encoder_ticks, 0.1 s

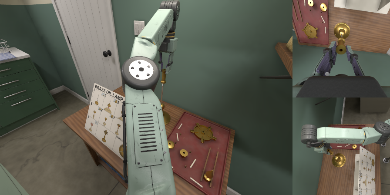R joints -46 119 90 38 70 113 4, 795 253 364, -1 -1 -100, 0 100 -1, 28. Torso joints 599. Base. Camera 233 43 614, 70 40 -59, 50 -87 0
1529,3404,3076,2480,2846,3333,2090,28,599,0,0,2048

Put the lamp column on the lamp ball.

1535,3397,3082,2474,2853,3329,2094,0,599,0,0,2048
